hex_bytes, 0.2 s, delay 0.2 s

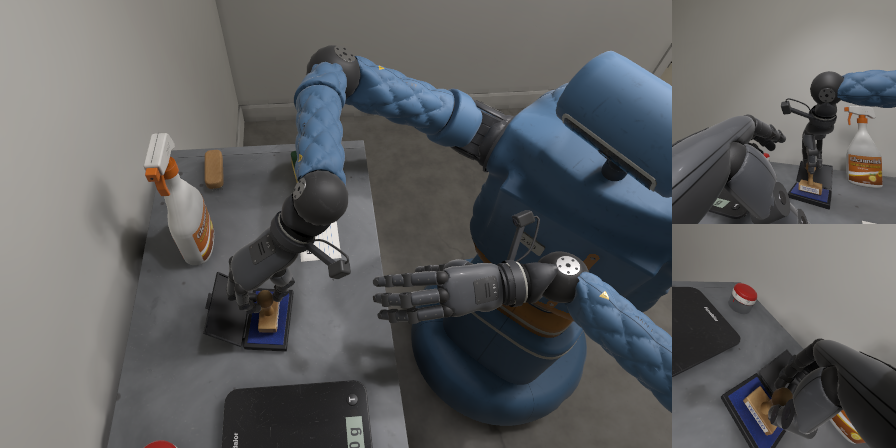R -114 684 333, 0 100 0, -95 0 -33, 20, tips 17 28 123, 25 64 125, 6 65 124, -14 59 121. L 100 628 335, -79 53 31, 60 57 57, 96, tips 17 13 122, 29 -106 123, 6 -107 125, -18 -107 121. Camera 769, 0 82 57, 100 0 0

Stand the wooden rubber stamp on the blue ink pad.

801803805800800800CE77F27B281380083780E80081F80D800800800800800800800800800011800800800800800800800800800800800800
